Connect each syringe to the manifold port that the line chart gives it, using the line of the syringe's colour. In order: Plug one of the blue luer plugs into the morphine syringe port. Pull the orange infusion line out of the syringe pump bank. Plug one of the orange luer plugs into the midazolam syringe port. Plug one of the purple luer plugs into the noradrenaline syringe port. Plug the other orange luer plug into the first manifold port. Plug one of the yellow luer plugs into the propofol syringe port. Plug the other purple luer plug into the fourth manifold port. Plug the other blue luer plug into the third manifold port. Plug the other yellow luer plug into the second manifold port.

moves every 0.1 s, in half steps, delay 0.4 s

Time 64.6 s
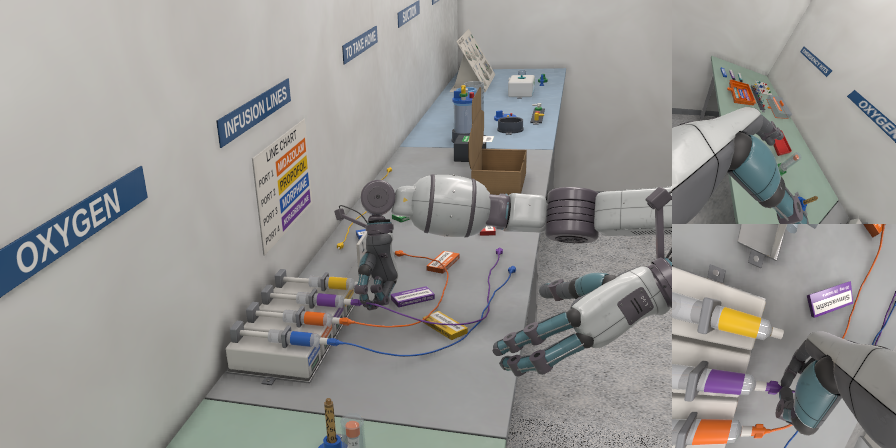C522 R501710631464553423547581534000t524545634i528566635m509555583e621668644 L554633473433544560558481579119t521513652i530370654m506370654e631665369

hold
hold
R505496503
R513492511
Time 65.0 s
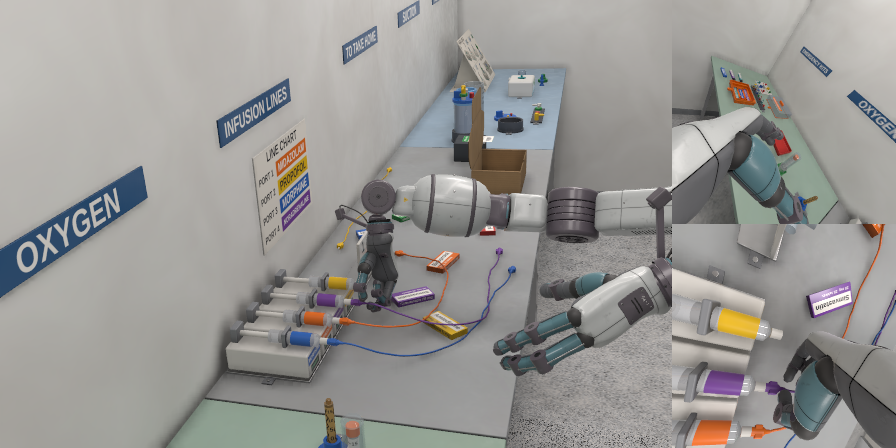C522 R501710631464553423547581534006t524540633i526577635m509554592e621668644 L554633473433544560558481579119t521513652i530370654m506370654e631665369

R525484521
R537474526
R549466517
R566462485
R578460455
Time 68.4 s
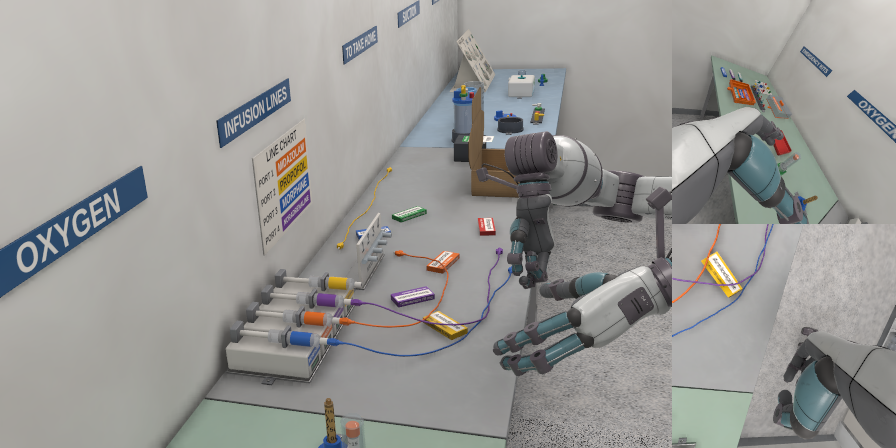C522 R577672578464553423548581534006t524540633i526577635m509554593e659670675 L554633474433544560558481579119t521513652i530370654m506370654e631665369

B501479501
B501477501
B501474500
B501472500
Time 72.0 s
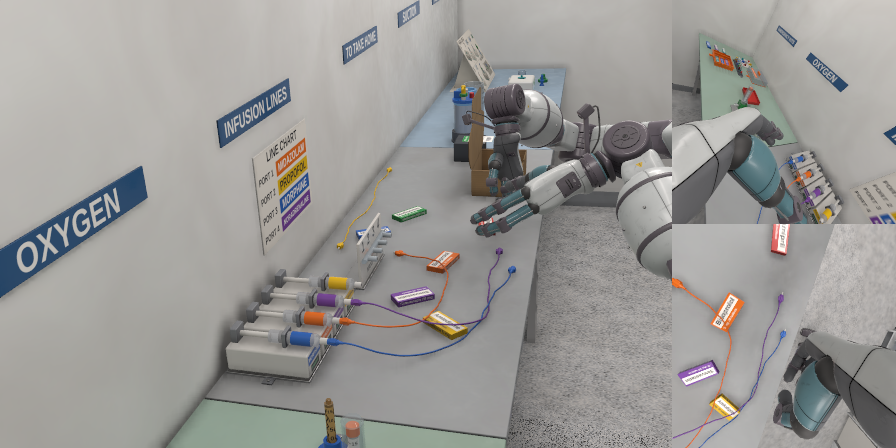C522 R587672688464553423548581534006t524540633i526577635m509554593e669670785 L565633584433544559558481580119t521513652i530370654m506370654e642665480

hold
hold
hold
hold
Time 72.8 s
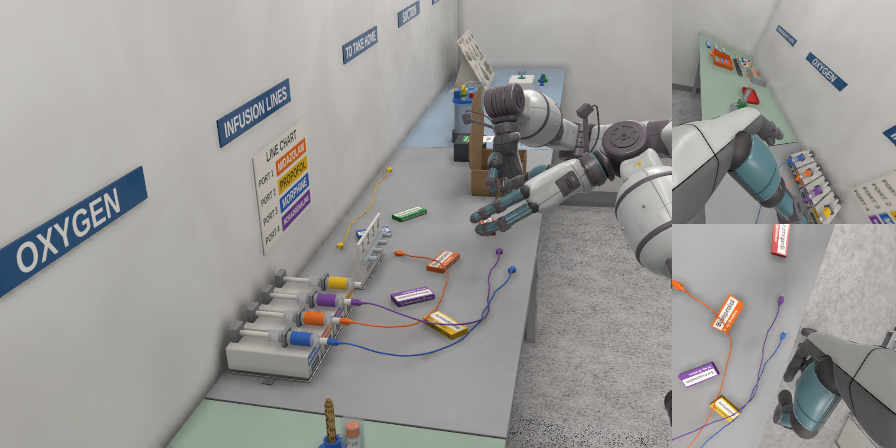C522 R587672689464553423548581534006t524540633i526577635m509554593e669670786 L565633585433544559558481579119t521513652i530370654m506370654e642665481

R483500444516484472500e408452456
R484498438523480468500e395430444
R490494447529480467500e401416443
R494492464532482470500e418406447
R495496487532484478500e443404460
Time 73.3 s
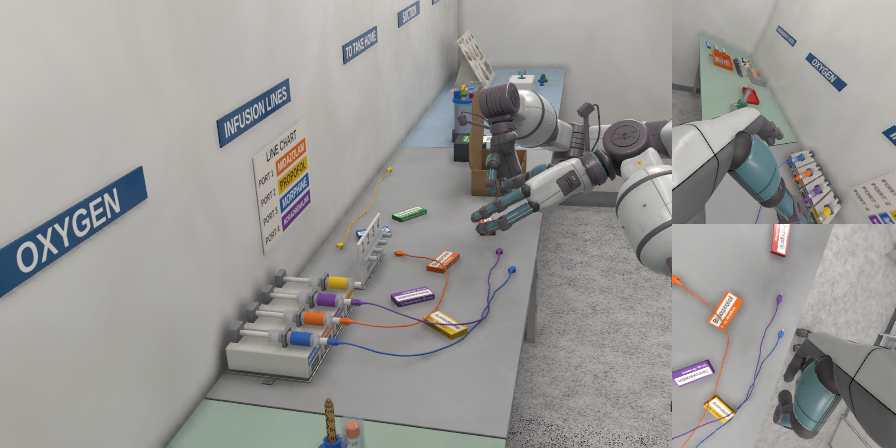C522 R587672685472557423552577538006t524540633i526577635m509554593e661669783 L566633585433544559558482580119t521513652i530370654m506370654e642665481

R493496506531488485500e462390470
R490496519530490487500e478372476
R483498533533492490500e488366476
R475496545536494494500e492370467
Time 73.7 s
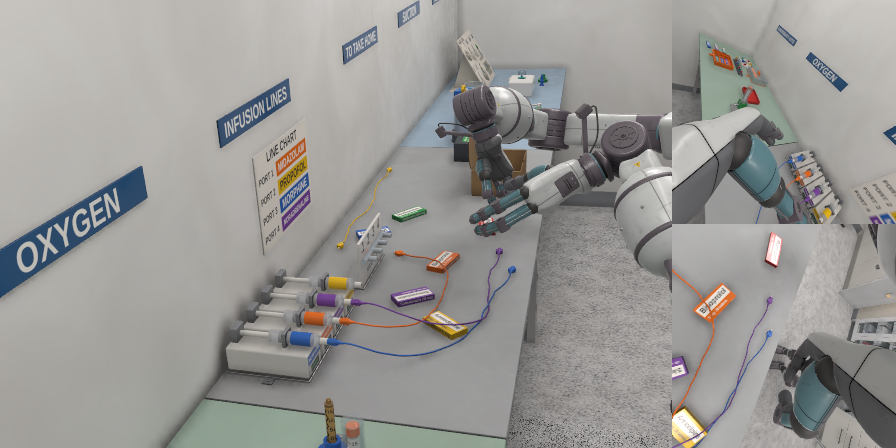C522 R585672675498576435560553560006t524540633i526577635m509554593e641651771 L565634585433544559558481580119t521513652i530370654m506370654e642665481

R464500558536496498500e495380462
R452498575538498504500e498386457
R441500583539498507500e500400455
R433498583535500510500e498408449
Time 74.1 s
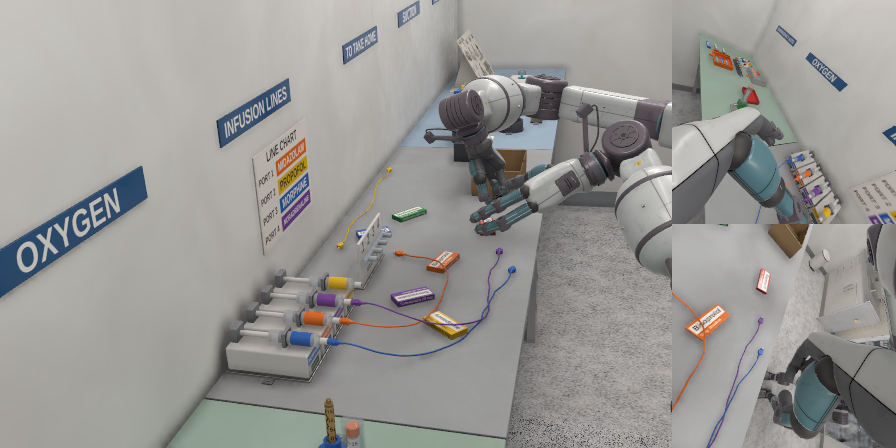C522 R584672678511587452560533573006t524540633i526577635m509554593e635625765 L565633585433544559558481580119t521513652i530370654m506370654e643664481

R434514579532502513500e494428448
R436534570526504515500e487468462
R442560559522504513500e480508478
R448586551517502512500
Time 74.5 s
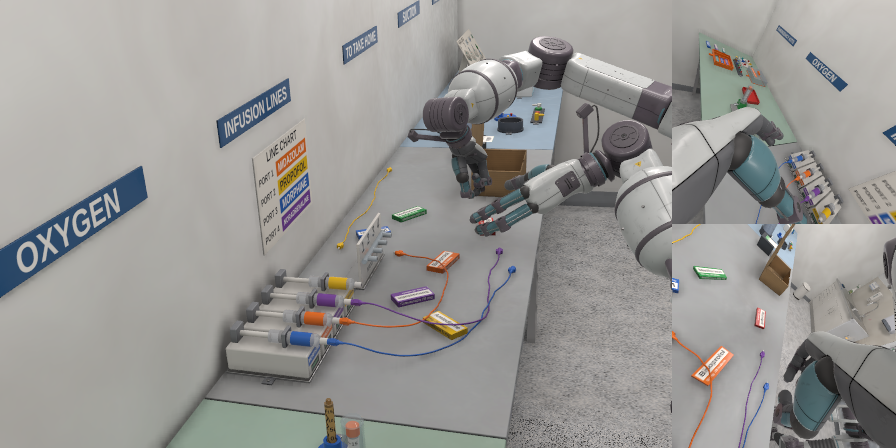C522 R573671696512597480558509581006t524540633i526577635m509554593e634601757 L565633585433544559558481580119t521513652i530370654m506370654e642665481

R452596542513502513500
R455598537511504514500
R455598535509504514500e472564496
R454600533509504514500
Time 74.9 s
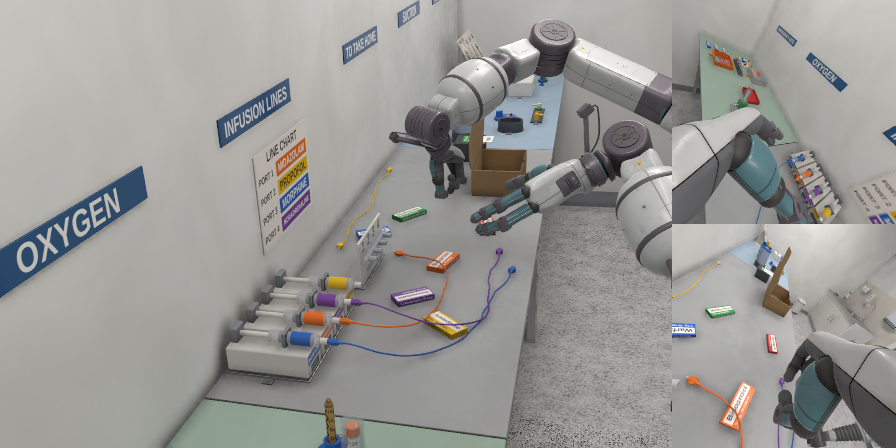C522 R559678712504600499560498580006t524540633i526577635m509554593e632593748 L566633585433544559558481580119t521513652i530370654m506370654e642665481

R458594530508504515500
R463584525506502515500
R472568519503502514500
R480550513502502510500
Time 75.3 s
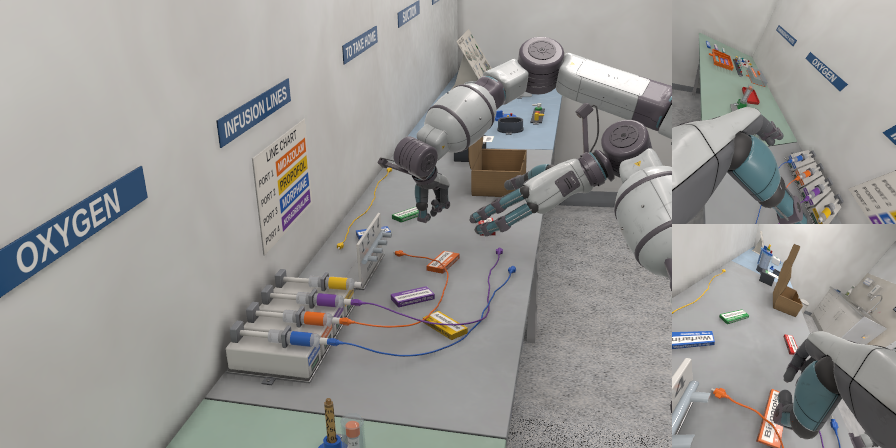C522 R548698722496600508562496578006t524540633i526577635m509554593e626604747 L565633585433544559558481580119t521513652i530370654m506370654e642665481

R487532507
hold
R500506498
hold
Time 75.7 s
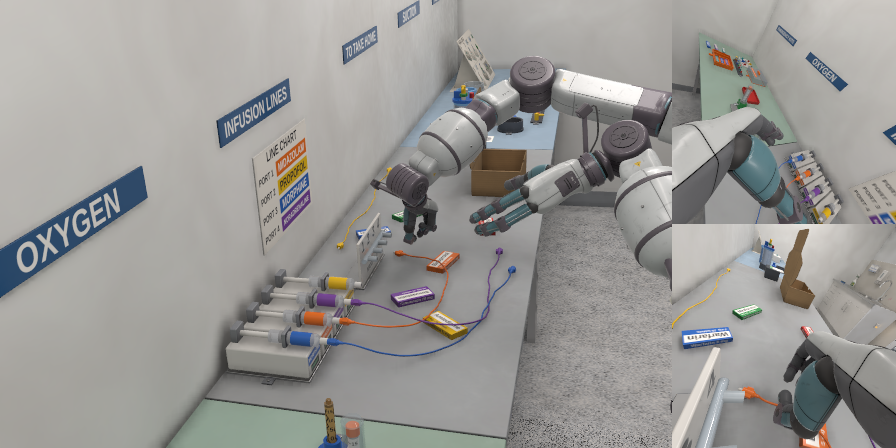C522 R540715729487598513565499576006t524540633i526577635m509554593e621615745 L565633585433544559558481580119t521513652i530370654m506370654e642665481

hold
hold
R494508501
R489516505500500502500
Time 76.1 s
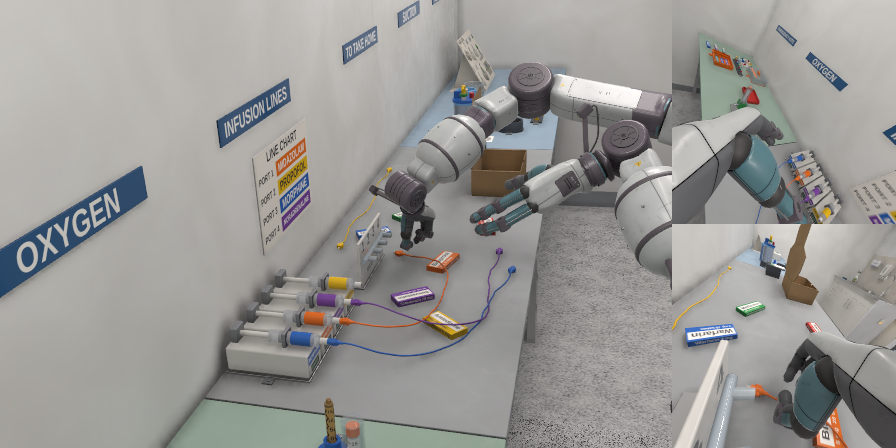C522 R538719730485598513565500576006t524540633i526577635m509554593e620618744 L565633585433544559558481580119t521513652i530370654m506370654e642665481

R483532506
R479542507500502502500
R485536506
R493520504
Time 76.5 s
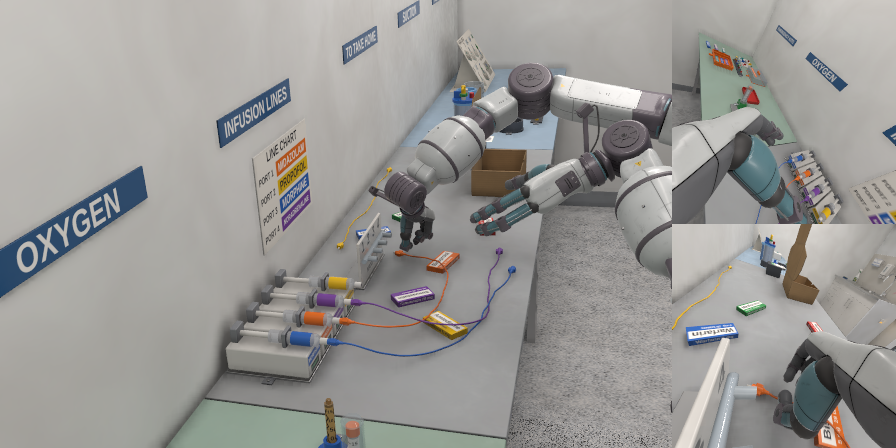C522 R538719730485598513565500576006t524540633i526577635m509554593e620619744 L565633585433544559558481579119t521513652i530370654m506370654e642665481

R500512500
R502510500
R500508500
R500506500
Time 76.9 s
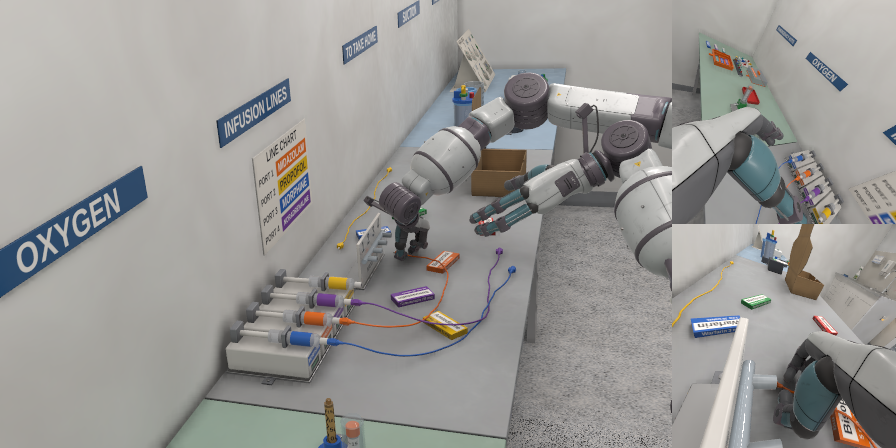C522 R533727731484598514566500575006t524540633i526577635m509554593e618624741 L565633585433544559558481580119t521513652i530370654m506370654e642665481

R500506500
Rt500502500i500498500m500500499
Rt500504499i500496499m500499496
Ri501495499
Rt500504499m500500496
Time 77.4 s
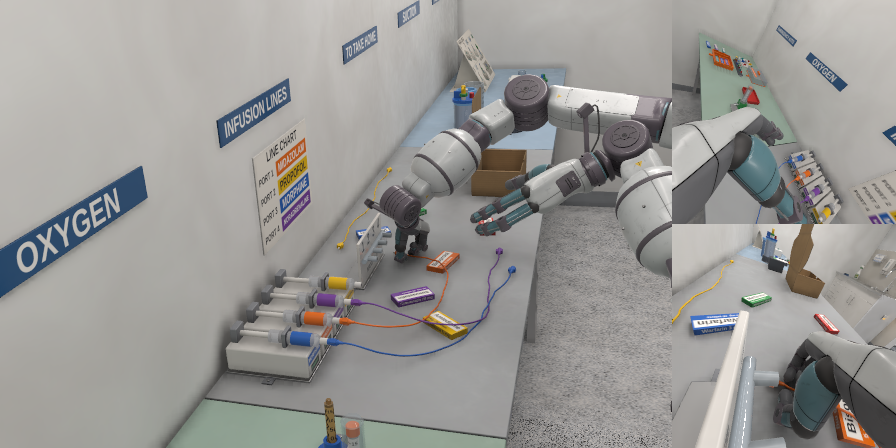C522 R534729731483598514566501575005t524540632i526577635m509554593e617626741 L565633585433544559558481579119t521513652i530370654m506370654e642665481

Ri500497500m500500496
Rt500503500i500498500m500500496
Ri500498500m500500496
Rt500503500i500498500m500500496
Ri500498500m500500496
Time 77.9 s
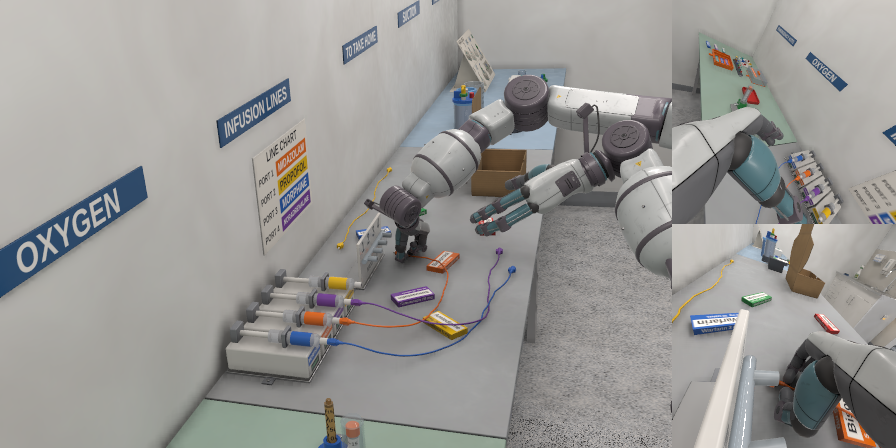C522 R534729731483598514566501575000t524544631i527573633m509554589e617626741 L565633585433544559558481579119t521513652i530370654m506370654e642665481

Rt500503500i500498500m500500496
Ri500498500m500501497
R500500500t500503500i500498500m500501498
Ri500497500m500502498
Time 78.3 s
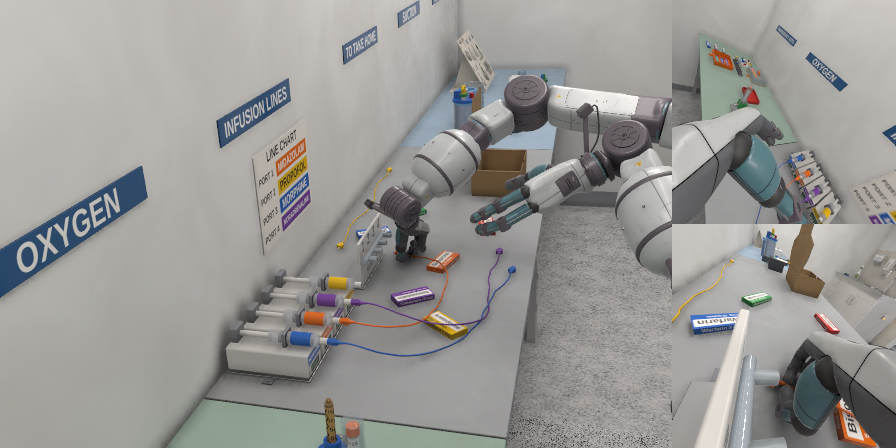C522 R534729731483598514566501575000t524546631i527570633m509554584e617626741 L565633585433544559558481579119t521513652i530370654m506370654e642665481

Rt500503499
hold
Rt501504499i501497499
Rt500502500i500498500
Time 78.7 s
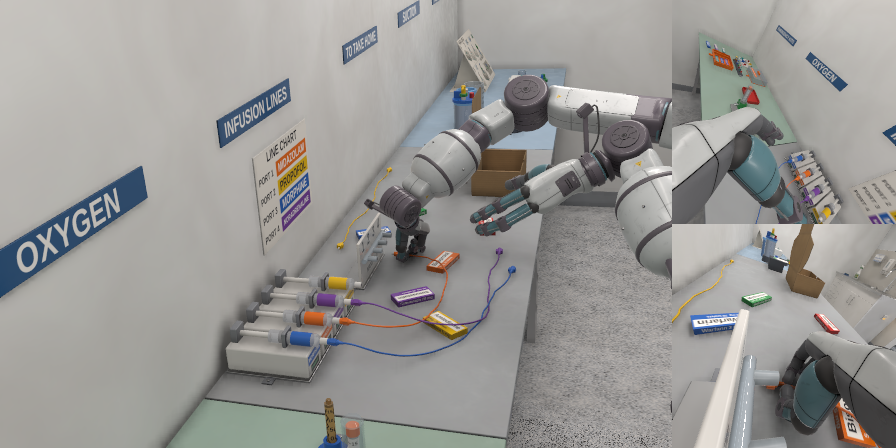C522 R534729731483598514566501575000t524548631i527569634m509555580e617626741 L565633585433544559558481579119t521513652i530370654m506370654e642665481

Rt500501500i500499500m500499502
R500502502t500501500m500499503
Rt500502499i500498499
Rt500501500i500499500m500500502
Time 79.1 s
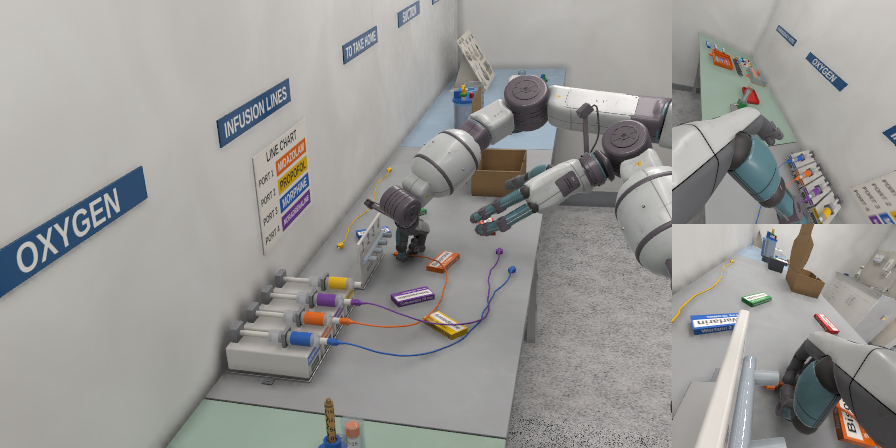C522 R534729731484598514566501575000t524548632i528568634m509556578e617626741 L565633585433544559558481579119t521513652i530370654m506370654e642665481

R500502500t500498500i500503500m500499505
Rt500493501i499507501m500500507
Rt500492501i499508501m500500508
Rt500492501i499507501m500500507
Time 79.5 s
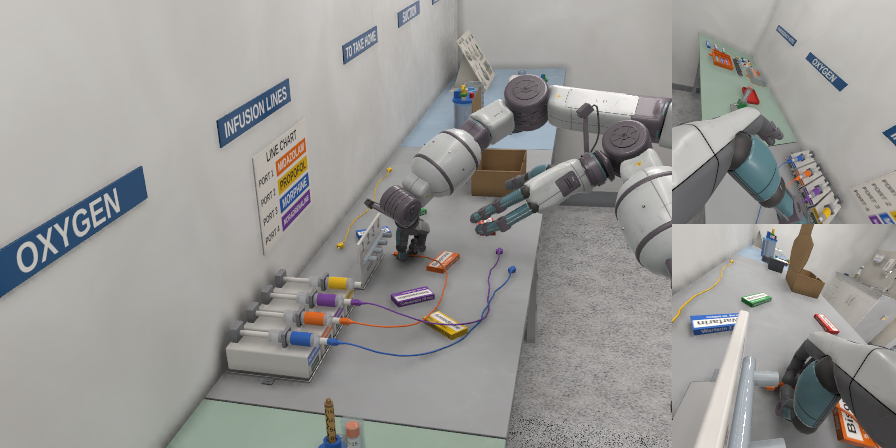C522 R534729731484598514566501575000t524548632i527569635m509555581e617626741 L565633585433544559558481579119t521513652i530370654m506370654e642665481

Rt499493502i499505501m500500505
hold
Ri499503501
Rt500497501
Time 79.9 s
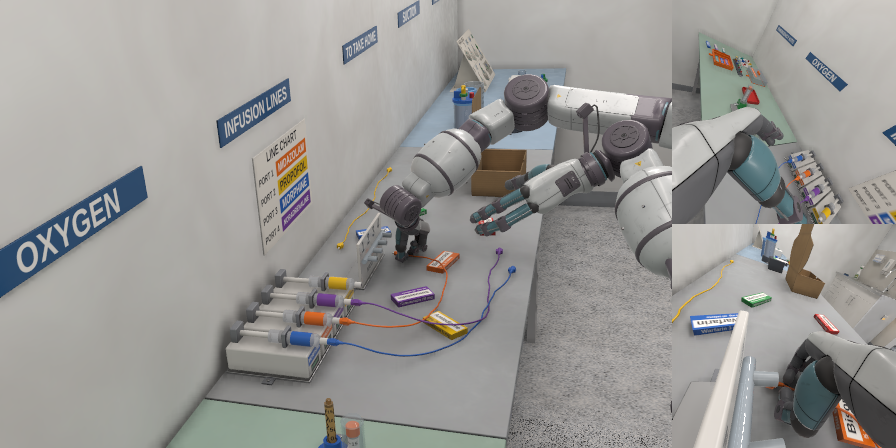C522 R534729731484598514566500575002t525543632i527575635m509555589e617626741 L565633585433544559558481579119t521513652i530370654m506370654e642665481

hold
R500498500i500501500
R500488500t500499501
R501472498t500503499i500497499m500500499
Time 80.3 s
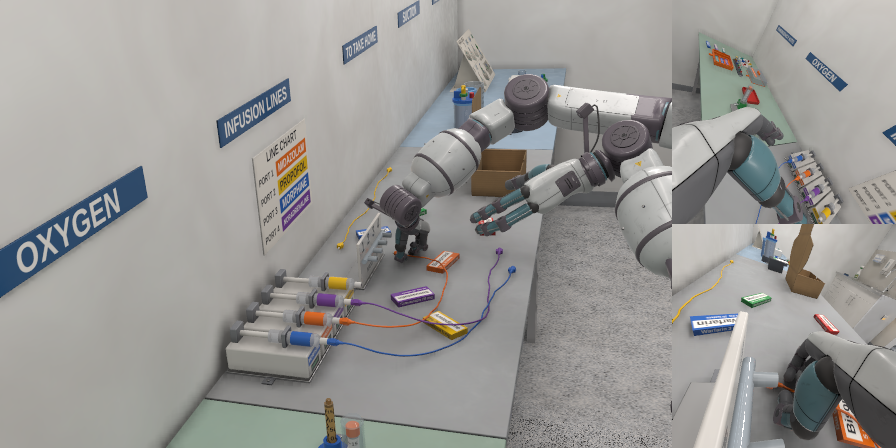C522 R534728731483598514566501575007t524539633i526578635m509555593e618625741 L565633585433544559558481579119t521513652i530370654m506370654e642665481

R505456495500500498500t501507498i501495498m500499496
R510458489t500502500i500499500m500499500
R515474484t499500500i500500501
R513490485t499498501
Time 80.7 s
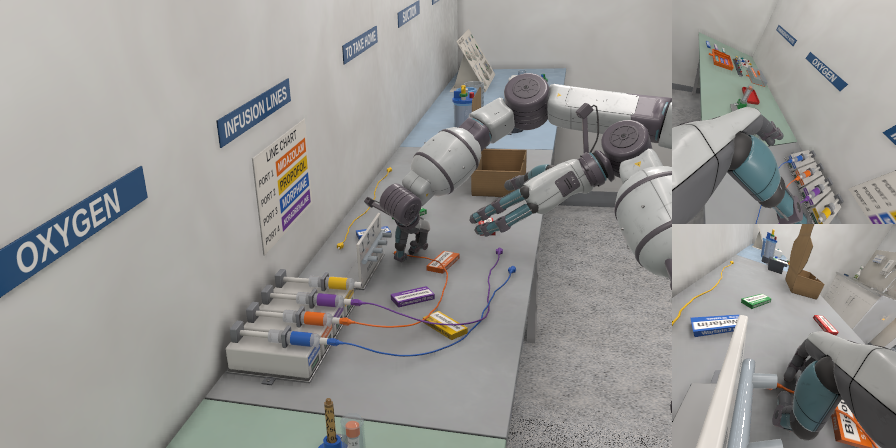C522 R534727731484598514566500575009t524537634i526579635m509555593e618625742 L565633585433544559558481579119t521513652i530370654m506370654e642665481

Rm500501501
hold
hold
hold
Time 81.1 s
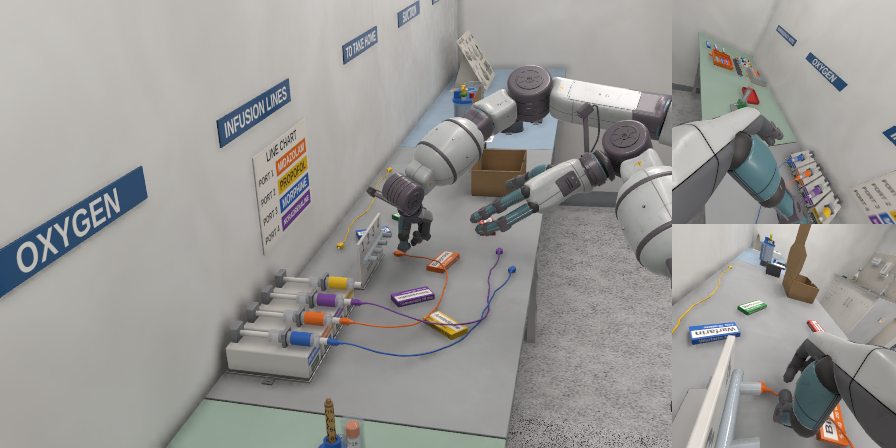C522 R536720729484598514566500575004t524541633i526577635m509554592e619620743 L565633585433544559558481579119t521513652i530370654m506370654e642665481

R502500501500492500500
R505500505500484500500
R506498509500476500500
R509498512500470500500
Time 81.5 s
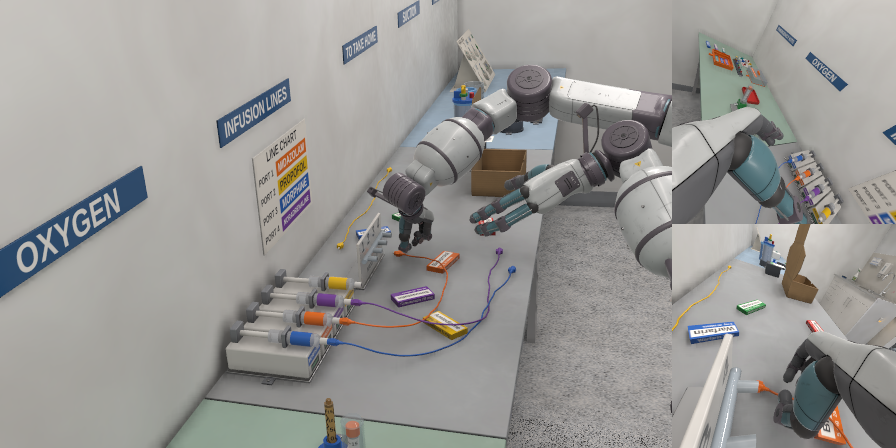C522 R537719728484598514566500575005t524540633i526577636m509555593e619620743 L565633585433544559558481579119t521513652i530370654m506370654e642665481

R511500512500468500500e525490535
R509500510500468500500e529506545
R507500511500472500500
R507500511500478500500
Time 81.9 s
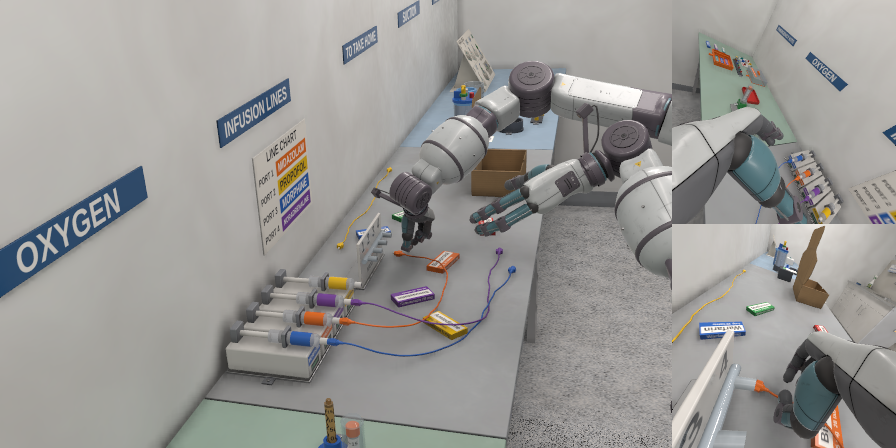C522 R537719729483598512557500582005t524540633i526577636m509555593e621618746 L565633585433544559558481579119t521513652i530370654m506370654e642665481

R506502507500482500500e518504525
R503498503500488500500e515506521
R500500502500494500500
hold
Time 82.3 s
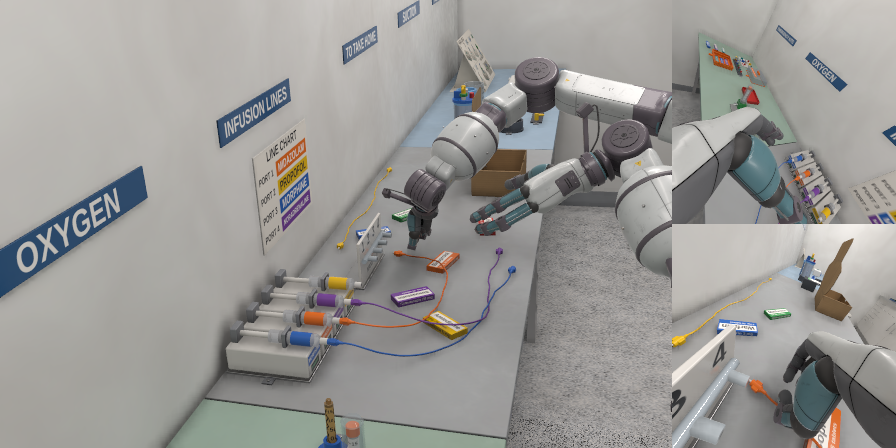C522 R539719732481598507534499594005t524540633i526577636m509555593e627617754 L565633585433544559558481579119t521513652i530370654m506370654e643664481

hold
hold
R498502500498504500500
R494504499498510499500
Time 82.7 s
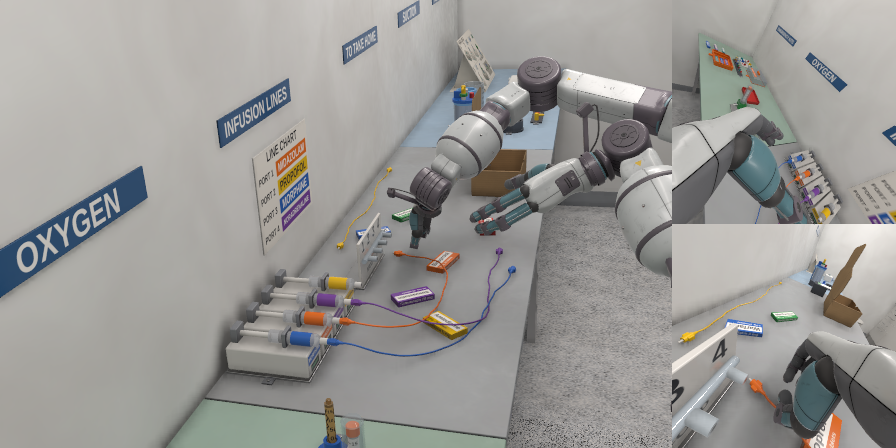C522 R540719732481598506527499596005t524540633i526577636m509555593e630617758 L565633585433544559558481579119t521513652i530370654m506370654e643664481

R485506499497518495500
R477510499496526493500
R475512498496528493500
R479514497496528493500
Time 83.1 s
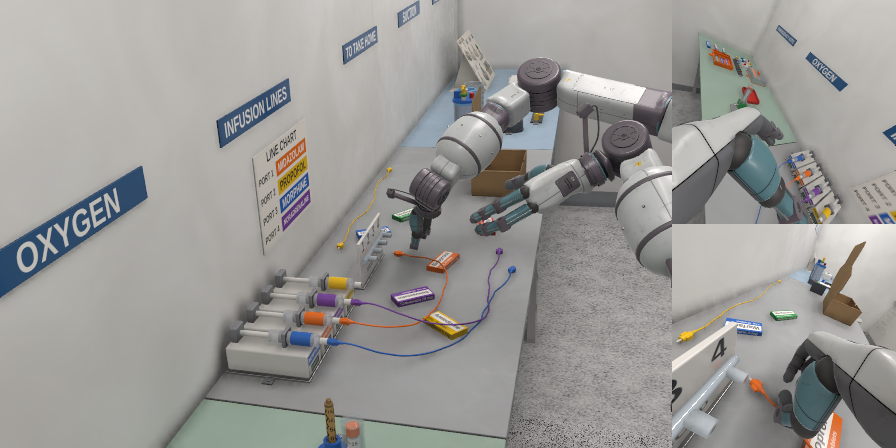C522 R540719732481598506528500596005t524540633i526577636m509555593e630618758 L565633585433544559558481579119t521513652i530370654m506370654e643664481

R483514498496528493500
R485516499496528493500
R490516500499520496500
R496514499500510498500
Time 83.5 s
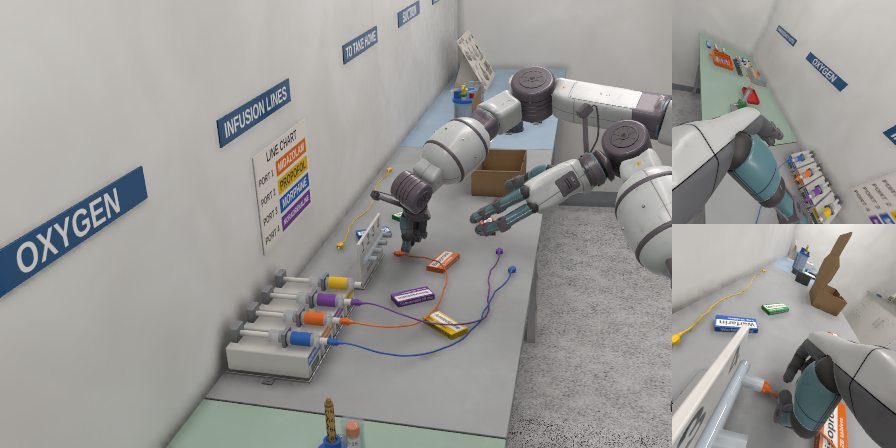C522 R536721732486599506544501590005t524540633i526577636m509555593e624622751 L565633585433544559558481580119t521513652i530370654m506370654e643664481

R500510500
R500512500
R500512500
R500508500
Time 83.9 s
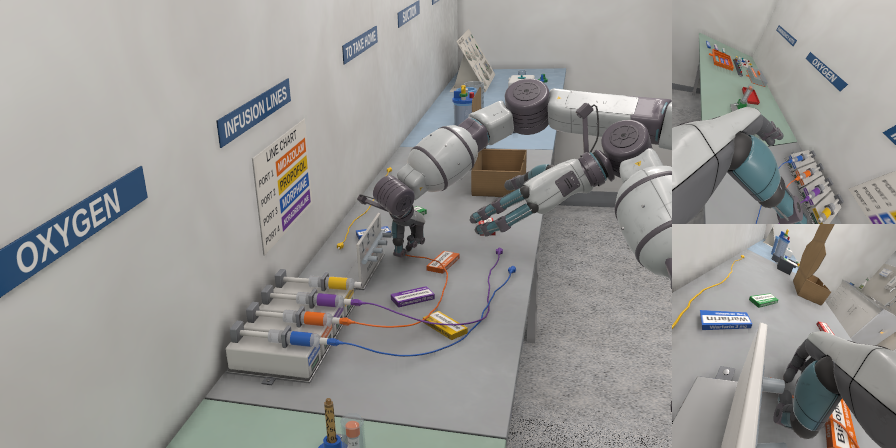C522 R533725732492600506561500579005t524540633i526577636m509555593e619629744 L565633585433544559558481580119t521513652i530370654m506370654e643664481

R500504500
hold
hold
hold
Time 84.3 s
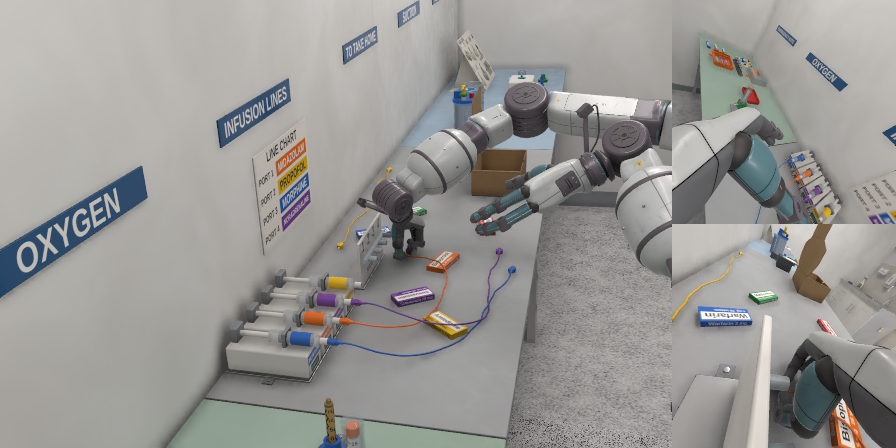C522 R533728732493600505562500579005t524540633i526577636m509555593e618631743 L565633585433544559558481580119t521513652i530370654m506370654e643664481

Rt500504500i500496500
Rt500505500i500495500
Ri500495500
Rt500504500i501495500
Rt500503500i501495500
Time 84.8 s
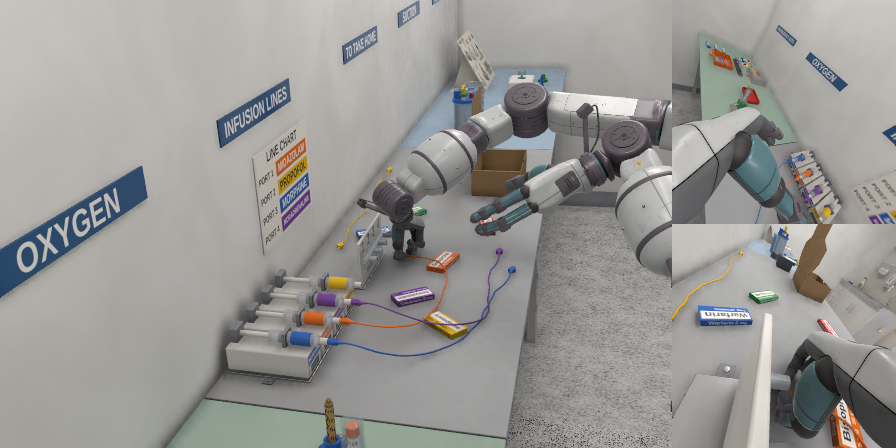C522 R533728732493600505562500579005t524540633i526577636m509555593e618631743 L565633585433544559558481579119t521513652i530370654m506370654e643664481

Rt500503500i501495500
Rt500504500i500499500
Rt500501499i500498499
Rt501503498i501495498m500500498
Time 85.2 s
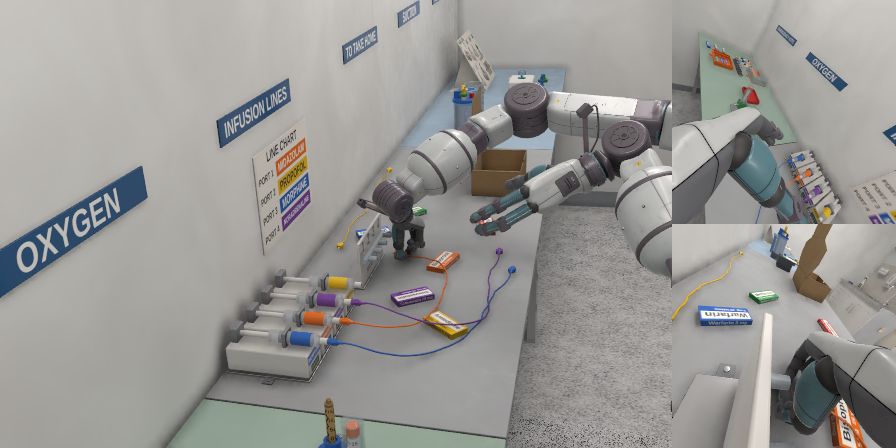C522 R533728732493600505562500579000t524545633i527570636m509555593e618631743 L565633585433544559558481579119t521513652i530370654m506370654e643664481

Rt501505497i501493497m500499496
Rt501506497i501493496
Rm500500496
Ri501494497m500500496
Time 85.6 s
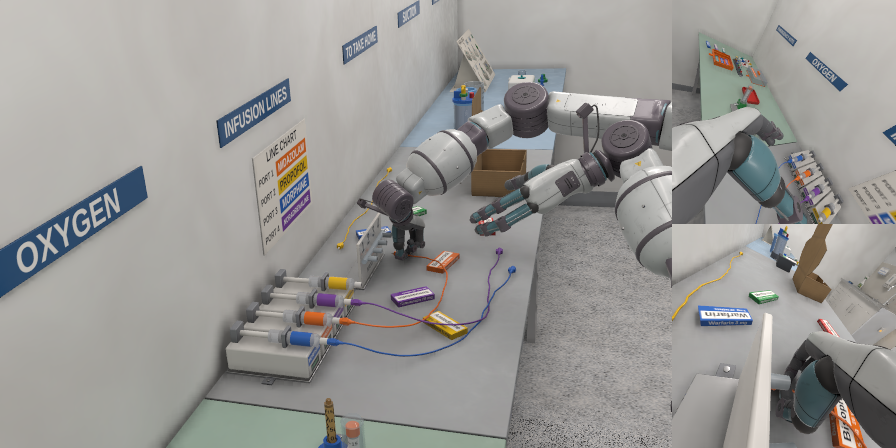C522 R533728732492600505562500579000t524547634i527569636m509555593e618631743 L565633585433544559558481579119t521513652i530370654m506370654e643664481

Rm500500496
Rm500500496
Rt501505498i501496498m500500498
Rt501500499i500502499m500500503
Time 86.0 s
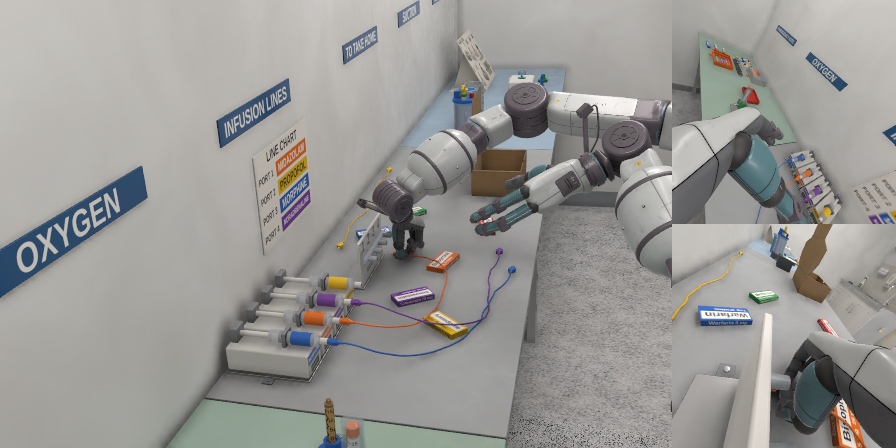C522 R533728732492600505562500579000t524547633i528567635m509554589e618631743 L565633585433544559558481579119t521513652i530370654m506370654e643664481

Rt500495500i499508500m500498505
Rt500493500i499509500m499501508
Rt500493500i499508500m499501506
Rt500496500m500501504
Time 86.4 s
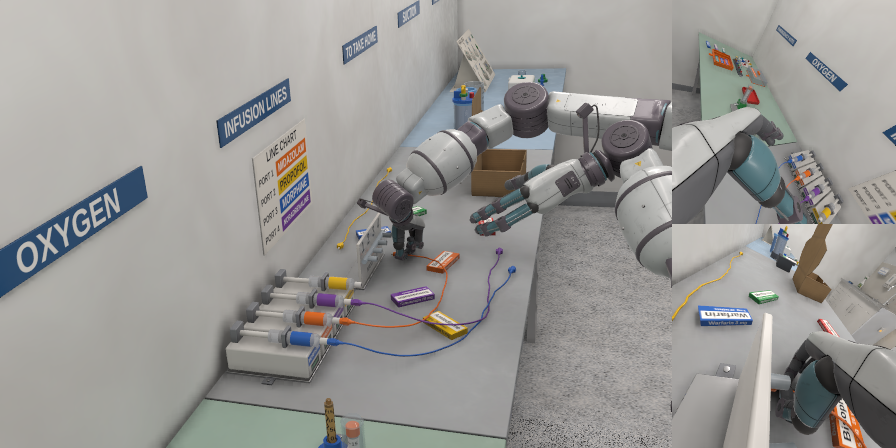C522 R533728732492600505562500579000t524547633i528567636m509554584e618631743 L565633585433544559558481579119t521513652i530370654m506370654e643664481

Rt500499500i500501500
hold
hold
hold
